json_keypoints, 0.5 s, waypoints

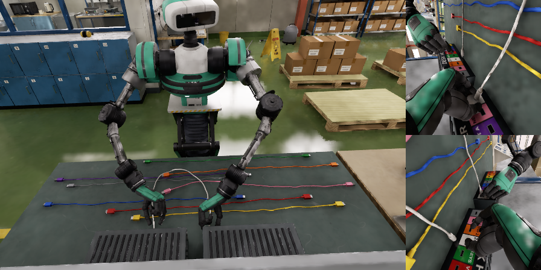R 602 -151 63, 70 0 -72, 1 100 0, 12, tips 15 28 124, 15 66 126, 6 44 74, -10 41 66, -21 39 59. L 636 51 47, 69 0 -73, 10 99 10, 11, tips 15 -29 124, 15 -66 125, 6 -44 74, -10 -40 65, -22 -39 59. Base. Camera 1079 38 795, -81 0 -59, 2 100 -3
{"right": {"points": [518.7, -151.1, 149.1, 602.4, -167.5, 63.1, 602.6, -135.3, 63.3], "thumb": [14.7, 27.6, 123.9], "index": [15.3, 65.9, 125.6], "middle": [6.5, 43.7, 74.3], "ring": [-10.2, 40.5, 65.7], "little": [-21.2, 39.1, 59.4]}, "left": {"points": [553.7, 50.6, 133.9, 637.6, 66.2, 48.1, 634.4, 35.7, 45.0], "thumb": [14.8, -29.0, 124.5], "index": [15.2, -66.1, 125.1], "middle": [6.0, -43.7, 73.6], "ring": [-9.6, -39.8, 64.9], "little": [-21.5, -39.1, 59.2]}, "base": [0.0, 0.0, 0.000]}

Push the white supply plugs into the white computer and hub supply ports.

{"right": {"points": [518.9, -152.0, 149.0, 602.6, -168.6, 63.1, 602.8, -135.8, 63.2], "thumb": [14.7, 27.0, 124.0], "index": [15.4, 66.7, 125.6], "ring": [-10.3, 40.5, 65.7], "little": [-21.6, 39.1, 59.5]}, "left": {"points": [550.4, 50.3, 138.5, 634.3, 66.1, 52.7, 631.0, 35.1, 49.6], "thumb": [14.7, -28.6, 124.3], "index": [14.8, -65.0, 125.6], "middle": [6.0, -43.6, 74.3], "ring": [-9.6, -39.7, 65.6], "little": [-21.6, -39.1, 59.3]}, "base": [0.1, -0.1, 0.000]}
